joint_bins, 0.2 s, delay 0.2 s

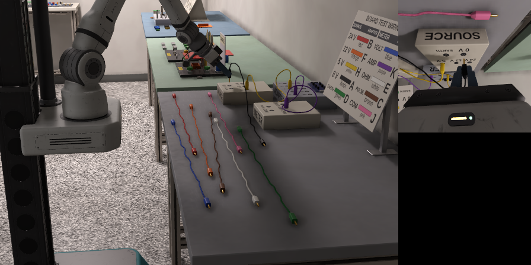R joints -40 29 115 -98 22 125, 578 323 101, 69 9 -72, -11 99 1, 11. Torso joints 462. Base. Camera 218 -1826 590, 11 94 -32, 99 -12 -1

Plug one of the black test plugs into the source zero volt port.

128 130 129 121 128 135 1 128 128 128 128
